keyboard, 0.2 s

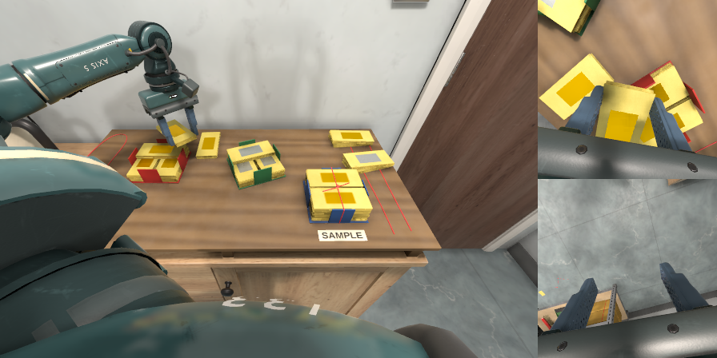R 455 240 -128, 1 100 1, 9 -1 100, 76. L -219 325 483, 4 100 -5, -73 -1 -68, 55. Base. Head 35 45. Camera 1279, 0 71 71, 100 0 0

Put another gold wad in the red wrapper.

L> a11 f1 s11 k1 q15 l1 x3
